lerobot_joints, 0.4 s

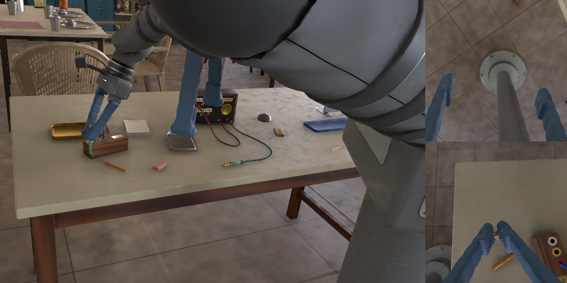R joints 110 -20 137 82 -70 -68 -83, 680 -251 114, 33 27 -90, 64 -77 0, 5. L joints 113 31 -86 117 -104 116 -142, 383 72 336, 0 0 -100, -20 -98 0, 124. Camera 333 629 545, 4 -91 -42, -99 -10 11
{"right_j1.pos": 109.6, "right_j2.pos": -19.9, "right_j3.pos": 136.7, "right_j4.pos": 81.9, "right_j5.pos": -69.9, "right_j6.pos": -67.9, "right_j7.pos": -83.3, "right_grip.pos": 4, "left_j1.pos": 112.8, "left_j2.pos": 30.8, "left_j3.pos": -86.1, "left_j4.pos": 117.2, "left_j5.pos": -103.8, "left_j6.pos": 115.8, "left_j7.pos": -141.8, "left_grip.pos": 100}

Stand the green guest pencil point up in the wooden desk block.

{"right_j1.pos": 109.6, "right_j2.pos": -18.0, "right_j3.pos": 135.7, "right_j4.pos": 80.2, "right_j5.pos": -71.2, "right_j6.pos": -67.7, "right_j7.pos": -79.9, "right_grip.pos": 0, "left_j1.pos": 112.8, "left_j2.pos": 30.8, "left_j3.pos": -86.1, "left_j4.pos": 117.2, "left_j5.pos": -103.8, "left_j6.pos": 115.8, "left_j7.pos": -141.8, "left_grip.pos": 100}
